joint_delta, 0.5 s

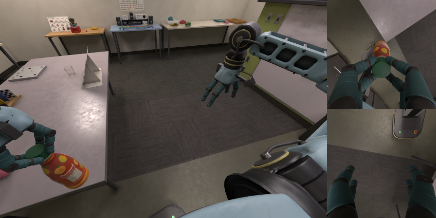R joints 12 103 4 112 -72 100 113, 374 -414 1115, 0 0 -100, 0 100 0, 112, tips 19 -66 131, 19 66 131, -19 66 131, -19 -66 131. L joints 109 55 -81 118 -68 106 26, 376 186 1147, -1 0 -100, 74 -67 -1, 16, tips 19 16 130, 19 -16 130, -19 -13 129, -19 12 130. Torso joints 722. Base. Camera 128 -36 1425, 64 -31 -71, -43 -90 0

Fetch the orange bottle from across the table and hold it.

R506498496501498502500500 L502499501500502502501485t499475487i504537473m505527485r505472484 B470512486
